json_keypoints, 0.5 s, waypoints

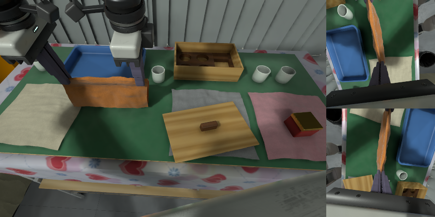R 476 -25 149, 13 -4 -99, 96 -26 13, 3. L 529 180 147, 13 -3 -99, -95 27 -13, 3. Base. Head -12 53. Camera 142 -16 457, 58 -13 -80, -22 -98 0
{"right": {"points": [460.7, -20.5, 267.6, 465.2, -22.2, 147.2, 486.8, -28.2, 150.2]}, "left": {"points": [514.1, 183.3, 266.3, 518.5, 182.8, 145.9, 540.0, 176.7, 148.8]}, "base": [0.0, 0.0, 0.000], "head": [-0.217, 0.930]}

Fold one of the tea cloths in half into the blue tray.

{"right": {"points": [480.3, 1.2, 298.0, 497.7, -4.3, 178.8, 519.9, -10.5, 184.7]}, "left": {"points": [533.7, 205.3, 296.7, 550.9, 200.8, 177.5, 573.0, 194.5, 183.2]}, "base": [0.0, 0.1, 0.000]}
